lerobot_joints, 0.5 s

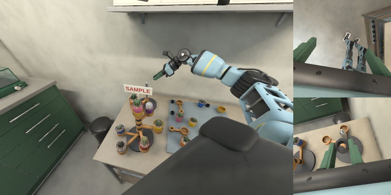R joints 100 66 -74 78 -66 58 -41, 617 -412 275, 52 52 -68, 70 -71 0, 28. L joints 25 125 14 115 130 -91 43, 335 396 420, 0 0 -100, 26 -97 0, 110. Torso joints 464. Base. Head -32 40. Camera 149 -45 591, 65 -41 -64, -53 -85 0
{"right_j1.pos": 100.2, "right_j2.pos": 66.5, "right_j3.pos": -74.5, "right_j4.pos": 77.7, "right_j5.pos": -66.0, "right_j6.pos": 58.1, "right_j7.pos": -40.9, "right_grip.pos": 25, "left_j1.pos": 25.0, "left_j2.pos": 125.2, "left_j3.pos": 13.8, "left_j4.pos": 114.9, "left_j5.pos": 130.0, "left_j6.pos": -91.2, "left_j7.pos": 43.0, "left_grip.pos": 100, "t1.pos": 463.7, "forward.pos": 0.0, "left.pos": 0.0, "turn_left.pos": 0.0, "pan.pos": -32.0, "tilt.pos": 40.0}

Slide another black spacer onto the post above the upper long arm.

{"right_j1.pos": 100.4, "right_j2.pos": 64.0, "right_j3.pos": -74.7, "right_j4.pos": 76.1, "right_j5.pos": -67.0, "right_j6.pos": 57.4, "right_j7.pos": -40.1, "right_grip.pos": 15, "left_j1.pos": 24.9, "left_j2.pos": 125.1, "left_j3.pos": 13.8, "left_j4.pos": 114.8, "left_j5.pos": 130.0, "left_j6.pos": -91.2, "left_j7.pos": 42.9, "left_grip.pos": 100, "t1.pos": 463.7, "forward.pos": 0.0, "left.pos": 0.0, "turn_left.pos": 0.0, "pan.pos": -32.1, "tilt.pos": 40.0}
